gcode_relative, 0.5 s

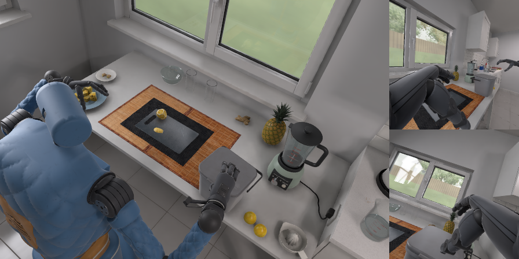R 395 -478 330, 64 35 -68, 74 -6 67, 80, tips 17 -1 124, 28 95 125, 6 95 125, -17 95 121. L 422 227 266, -10 -81 -57, -81 40 -43, 96, tips 17 13 122, 29 -106 123, 6 -107 125, -18 -107 121. Camera -219 -683 1241, 60 33 -73, 57 -81 10

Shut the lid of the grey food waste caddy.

M2
